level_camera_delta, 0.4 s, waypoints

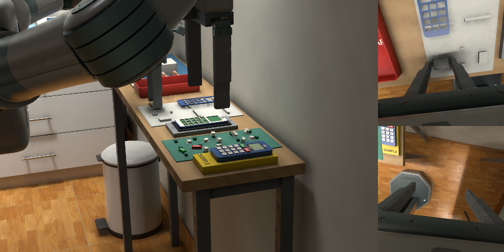R 21 300 1016, 0 100 0, 30 0 -95, 128. L -113 529 1701, 0 100 0, 28 0 -96, 52. Camera 555, -1 34 94, 100 3 0

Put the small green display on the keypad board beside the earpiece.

R500500500500500500500 L500505501
